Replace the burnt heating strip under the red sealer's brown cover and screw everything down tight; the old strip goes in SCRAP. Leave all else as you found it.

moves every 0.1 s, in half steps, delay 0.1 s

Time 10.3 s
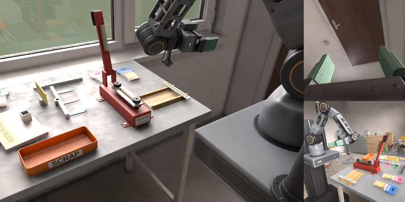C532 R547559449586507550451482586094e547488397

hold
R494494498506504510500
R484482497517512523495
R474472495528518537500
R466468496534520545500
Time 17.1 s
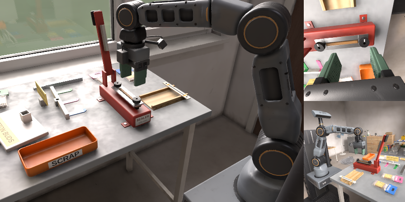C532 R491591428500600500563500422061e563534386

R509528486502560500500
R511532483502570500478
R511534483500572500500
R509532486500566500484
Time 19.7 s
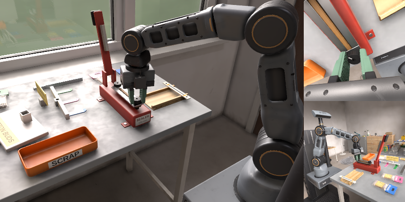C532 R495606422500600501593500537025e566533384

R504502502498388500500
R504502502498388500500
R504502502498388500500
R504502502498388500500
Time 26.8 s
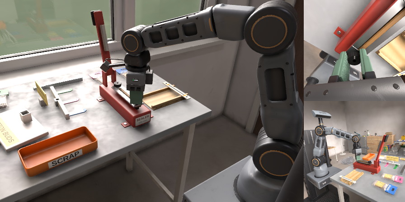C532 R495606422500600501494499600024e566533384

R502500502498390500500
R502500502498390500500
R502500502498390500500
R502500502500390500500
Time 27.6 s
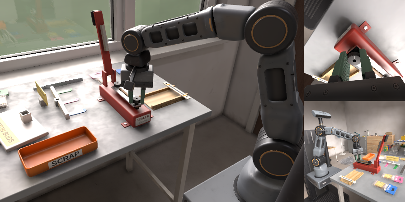C532 R495606422500600500400500490024e566533384

R500500502500486500500
hold
R502500500500500500500
hold
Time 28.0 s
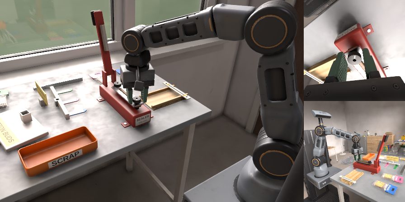C532 R495606422500600500404500472034e566533384

R500500500
hold
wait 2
R500500500500546500500
R500500500500592500500
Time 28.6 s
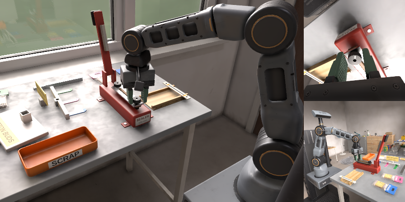C532 R495606422500600500404500472034e566533384

R500500500500608500500
R500500500500610500500
R500500500500610500500
R500500500500608498500
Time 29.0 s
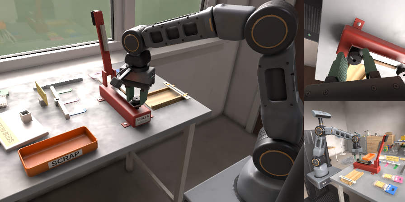C532 R495606422499600500411500546034e566533384

R500500500500610498500
R500500500502610500500
R500498500502608500500
R500498500500610500500
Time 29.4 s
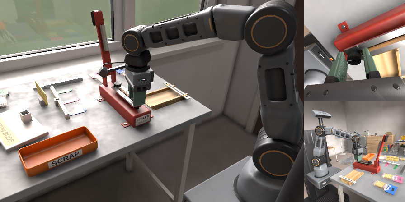C532 R495606422500600500474499597034e566533384

R500500500500610500500
R500502500500610500500
R500500500500610500500
R500500500500610500500
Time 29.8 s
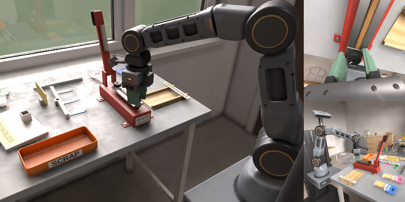C532 R495606422500600501554500584034e566533384

R500500500500608500500
R500500500500608500500
R500500500500610498500
R500500500500610500500
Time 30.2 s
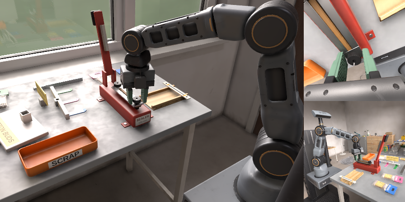C532 R495606422500600500599500517034e566533384

R500500500500610500500
R502498500500610500500
R500500502500610500500
R500500500500610500500
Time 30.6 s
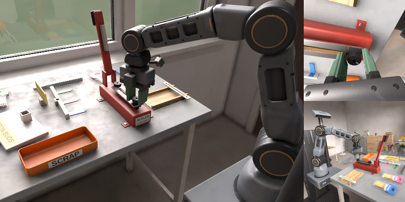C532 R495606422500600500579500438034e566533384

R500500500500608498500
R500500500500606498466
R500500500502592500500
R500500500502572500500
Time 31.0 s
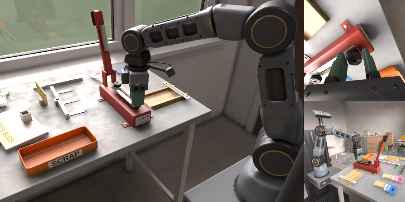C532 R495606422500600500508500400034e565533384

R500500500500540500500
R500500500
R500500502500502500500
hold
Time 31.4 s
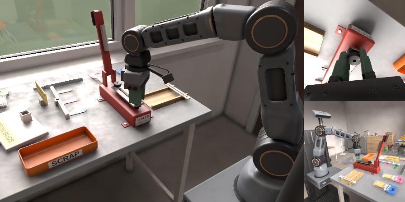C532 R495606422500600500474500403024e566533384

hold
hold
R500500502500452500500
R500500502500406500500
R500500502500390500500
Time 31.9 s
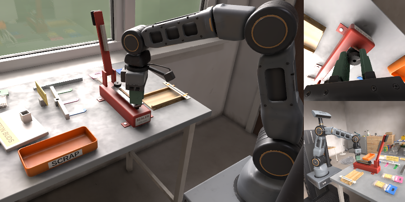C532 R495606422500600500498500400024e566533384

R500500502498390500500
R500500500498390500500
R500500500498388500500
R500500500498388500500
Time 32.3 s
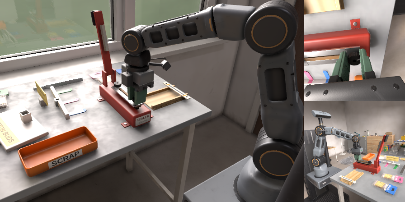C532 R495606422500600500572500431024e566533384

R500500500498390500500
R500500500500392500500
R500500500500390502500
R502500500498390502500
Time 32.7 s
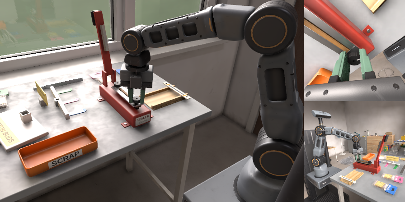C532 R495606422500600500600500507024e565533384

R502500500498392500500
R502500500500390500500
R502500500500390500500
R502500500498390500500
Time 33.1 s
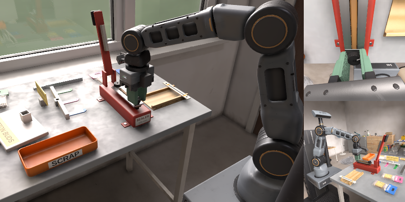C532 R495606422500600501562500579024e566533384

R502500500498390500500
R502500502498390500500
R502500502498390500500
R502500502500390500500
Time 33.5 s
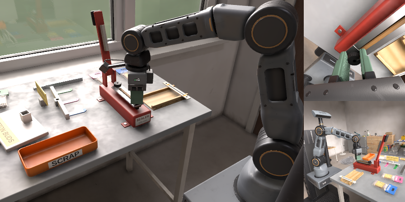C532 R495606422500600500483500599024e566533384

R502500502500392500500
R502500502500392500500
R502500502500390500500
R502500502500390500500
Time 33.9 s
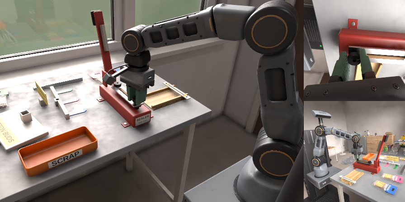C532 R495606422500600500416500554024e566533384

R502500502500394500500
R502500502500408500500
R500500502500430500510
R500500502500460500500
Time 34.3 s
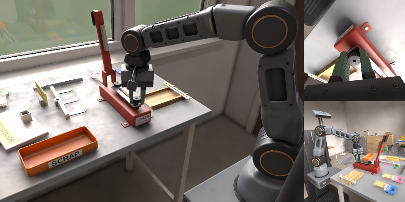C532 R495606422500600500401500484024e566533384

R500500502500486500500
hold
R500500502500500500500
hold
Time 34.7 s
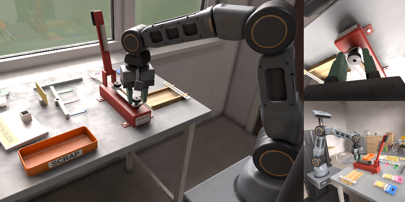C532 R495606422500600500404500472034e566533384

hold
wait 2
R500500500500546500500
R500500500500592500500
R500500500500608500500
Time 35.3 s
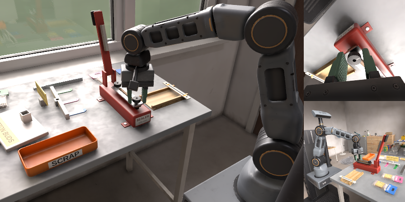C532 R495606422500600500400500496034e566533384

R502500500500610500500
R502498500500610500500
R500498500500610500500
R498500500500610498500
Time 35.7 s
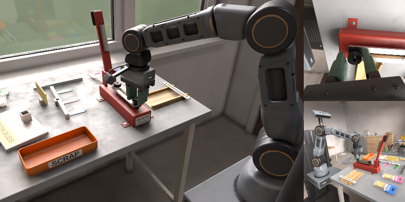C532 R495605422499600500429499571034e566533384

R500500500500610498500
R500500500500610500500
R500500500502610500500
R500500500500608498500
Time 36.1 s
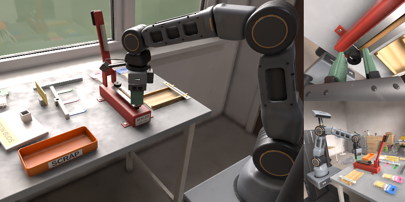C532 R495605422499600500505500600034e566533384

R500500500500610500500
R500500502500610500500
R500500500500608500500
R500500500500610498500
